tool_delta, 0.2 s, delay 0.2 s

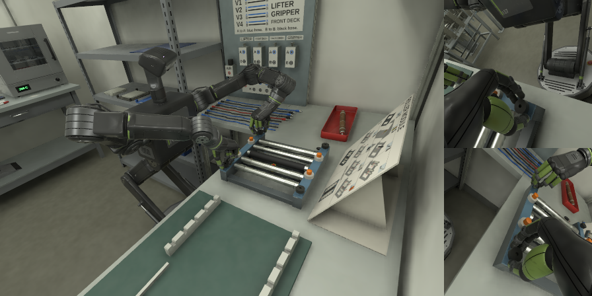R -42 483 670, -1 100 1, 60 0 80, 18, tips 15 31 124, 24 62 125, 6 64 125, -10 43 56, -22 42 51. L 120 481 894, 0 100 0, 97 0 24, 26, tips 15 -26 124, 24 -67 125, 6 -66 125, -10 -40 66, -21 -39 60. Base. Camera 552, -6 52 85, 99 11 0

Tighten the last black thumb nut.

R499500500500500501485t508520493i498491497m500491496r500499500l501500500 L500500500500500500479t501485496i499507498m500509497r500500497l500500497 B500500500
